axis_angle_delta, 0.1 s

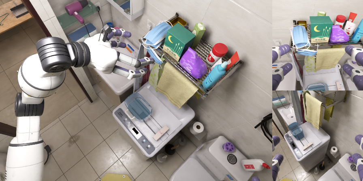R 479 -401 1492, 72 37 -59, 47 -88 3, 202, tips 29 -117 235, 29 116 235, -29 116 235, -29 -116 235. L 829 131 1628, 70 -48 -52, -54 -84 5, 150, tips 29 88 235, 29 -88 234, -29 -88 234, -29 87 234. Camera 410 -55 2219, 39 16 -91, 41 -91 1

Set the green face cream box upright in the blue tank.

right position: 0.0 0.1 0.0; rotation: 0.58 -0.35 0.73 0.2
left position: 3.5 -3.6 1.7; rotation: -0.08 -0.65 0.75 4.6; gripper: 15.0; thumb: 0.0 0.1 0.0; index: 0.0 0.0 0.0; middle: 0.0 0.0 0.0; ring: 0.0 0.0 0.0
